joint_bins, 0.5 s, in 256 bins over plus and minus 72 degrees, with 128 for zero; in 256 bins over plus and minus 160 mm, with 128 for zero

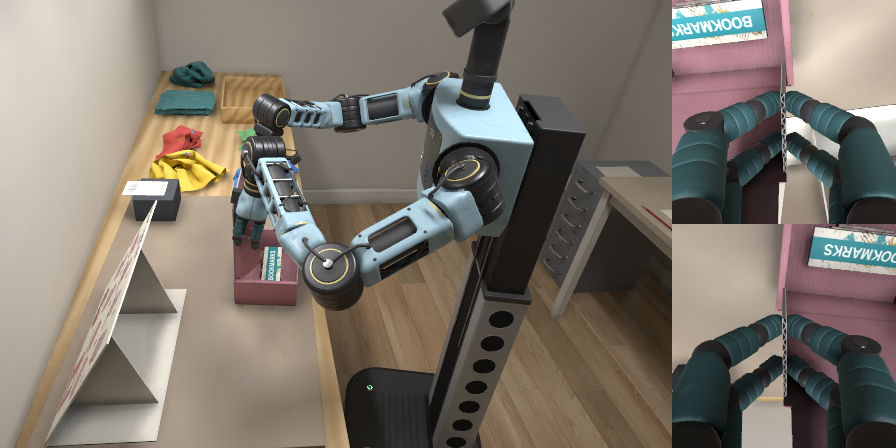R joints 61 25 -59 96 57 -102 -46, 513 -83 994, 16 4 -99, -23 97 0, 0, tips 19 -6 130, 19 7 130, -19 7 131, -19 -6 130. L joints 59 31 -58 104 57 -104 -31, 492 116 995, 17 0 -99, -1 100 0, 0, tips 18 6 130, 19 -8 129, -19 -6 130, -19 8 129. Torso joints 752. Base. Camera 283 997 1669, 2 -82 -57, -99 -8 8

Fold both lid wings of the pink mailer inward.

112 145 118 171 92 141 161 0 128 128 128 128 128 128 128 128 128 128 128 128 115 139 113 165 87 135 159 0 128 128 128 128 128 128 128 129 127 128 128 128 128 128 128 128
